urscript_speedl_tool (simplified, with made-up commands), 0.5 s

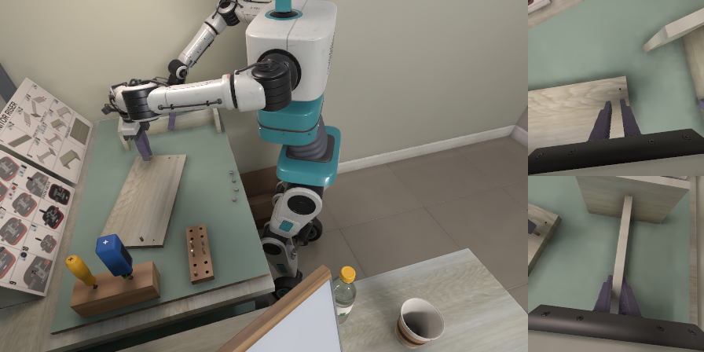R -441 735 1110, -33 94 -9, -27 0 96, 16. L -473 713 880, 0 100 1, -1 -1 100, 20. Base. Camera 1534, -3 69 72, 100 4 0

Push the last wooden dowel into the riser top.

right: speedl(in_tool([0.000, 0.000, 0.000, 0.00, 0.00, 0.00]), a=5)
right: rq_move(255)
left: speedl(in_tool([-0.064, -0.122, -0.071, 0.00, 0.01, 0.00]), a=5)
left: rq_move(209)
set_base([0.000, 0.000, 0.000])
